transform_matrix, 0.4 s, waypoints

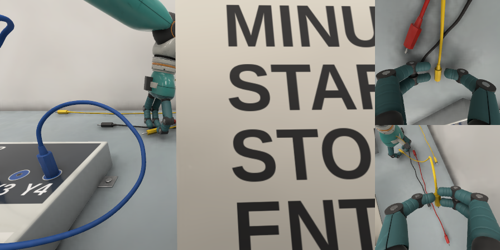R 670 -229 1005, 17 52 -84, 95 -31 0, 5, tips 0 -13 130, 12 8 130, -12 12 131. L 569 81 806, -12 17 -98, -85 -53 2, 23, tips 0 20 129, 12 -20 131, -12 -20 131. Base. Head 0 23. Camera 193 0 982, 92 0 -39, 0 -100 0
right matrix: 0.262 0.949 0.174 0.670 0.793 -0.315 0.521 -0.229 0.549 0.001 -0.836 1.005; gripper: 0.005; thumb: 0.000 -0.013 0.130; index: 0.012 0.008 0.130; middle: -0.012 0.012 0.131
left matrix: 0.512 -0.850 -0.123 0.569 -0.833 -0.526 0.169 0.081 -0.208 0.016 -0.978 0.806; gripper: 0.023; thumb: 0.000 0.020 0.129; index: 0.012 -0.020 0.131; middle: -0.012 -0.020 0.131
base: 0.000 0.000 0.000
head: 0.001 0.401

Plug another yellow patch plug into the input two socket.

right matrix: 0.262 0.949 0.174 0.670 0.793 -0.315 0.521 -0.229 0.550 0.001 -0.835 1.005; gripper: 0.000; thumb: 0.000 0.007 0.116; index: 0.012 -0.006 0.120; middle: -0.012 -0.006 0.120
left matrix: 0.510 -0.852 -0.123 0.563 -0.835 -0.524 0.170 0.088 -0.209 0.016 -0.978 0.798; gripper: 0.024; thumb: 0.000 0.021 0.130
